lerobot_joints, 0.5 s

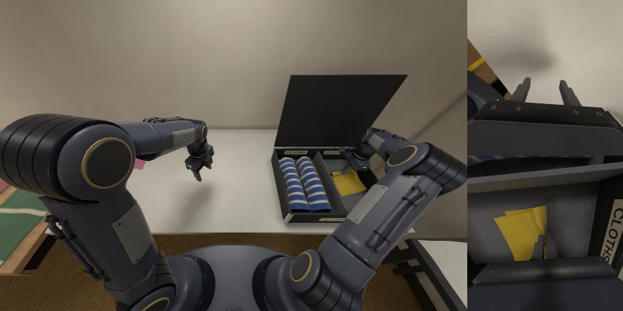R joints 35 43 -1 61 -17 65 -120, 498 -549 54, 0 1 -100, 100 1 0, 4. L joints -49 29 -40 104 -1 57 74, 425 123 151, 0 0 -100, 87 -49 0, 60. Torso joints 495. Base. Head 0 49. Camera 51 -2 686, 66 0 -75, 0 -100 0
{"right_j1.pos": 34.6, "right_j2.pos": 43.3, "right_j3.pos": -1.1, "right_j4.pos": 61.0, "right_j5.pos": -17.0, "right_j6.pos": 65.0, "right_j7.pos": -119.9, "right_grip.pos": 4, "left_j1.pos": -49.0, "left_j2.pos": 29.4, "left_j3.pos": -39.7, "left_j4.pos": 104.2, "left_j5.pos": -1.3, "left_j6.pos": 56.8, "left_j7.pos": 73.7, "left_grip.pos": 54, "t1.pos": 495.2, "forward.pos": 0.0, "left.pos": 0.0, "turn_left.pos": 0.0, "pan.pos": 0.1, "tilt.pos": 48.7}

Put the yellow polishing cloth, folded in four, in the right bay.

{"right_j1.pos": 33.7, "right_j2.pos": 49.0, "right_j3.pos": -1.0, "right_j4.pos": 53.9, "right_j5.pos": -17.0, "right_j6.pos": 66.6, "right_j7.pos": -119.2, "right_grip.pos": 5, "left_j1.pos": -49.0, "left_j2.pos": 29.4, "left_j3.pos": -39.7, "left_j4.pos": 104.2, "left_j5.pos": -1.3, "left_j6.pos": 56.8, "left_j7.pos": 73.8, "left_grip.pos": 54, "t1.pos": 495.2, "forward.pos": 0.0, "left.pos": -0.1, "turn_left.pos": 0.0, "pan.pos": -0.1, "tilt.pos": 48.7}
